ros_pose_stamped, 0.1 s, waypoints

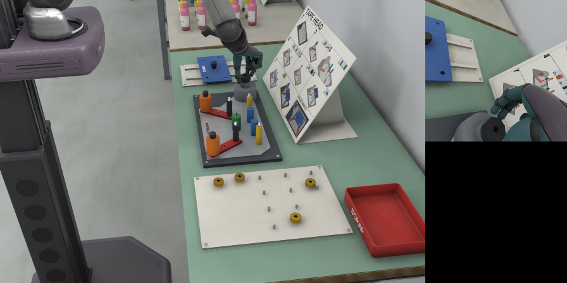R 561 259 90, 0 0 -100, 65 76 0, 48, tips 15 16 124, 23 79 125, 7 79 125, -10 41 66, -21 39 60. Base. Camera 330 -1174 845, 7 82 -57, 99 -11 -3
pose: {position: {x: 0.5611, y: 0.2587, z: 0.0897}, orientation: {x: -0.347, y: -0.938, z: 0.001, w: 0.000}}
gripper: {position: 0.0480}
thumb: {thumb_x: 0.0153, thumb_y: 0.0158, thumb_z: 0.1242}
index: {index_x: 0.0233, index_y: 0.0787, index_z: 0.1250}
middle: {middle_x: 0.0068, middle_y: 0.0790, middle_z: 0.1251}
ring: {ring_x: -0.0098, ring_y: 0.0406, ring_z: 0.0658}
little: {little_x: -0.0211, little_y: 0.0388, little_z: 0.0597}
base: {forward: 0.0000, left: 0.0000, turn_left: 0.000}

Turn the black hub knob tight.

pose: {position: {x: 0.5613, y: 0.2582, z: 0.0893}, orientation: {x: -0.347, y: -0.938, z: 0.001, w: 0.001}}
gripper: {position: 0.0372}
thumb: {thumb_x: 0.0153, thumb_y: 0.0248, thumb_z: 0.1242}
index: {index_x: 0.0233, index_y: 0.0697, index_z: 0.1250}
middle: {middle_x: 0.0058, middle_y: 0.0700, middle_z: 0.1251}
ring: {ring_x: -0.0098, ring_y: 0.0406, ring_z: 0.0656}
little: {little_x: -0.0208, little_y: 0.0387, little_z: 0.0598}
base: {forward: 0.0001, left: 0.0000, turn_left: 0.000}
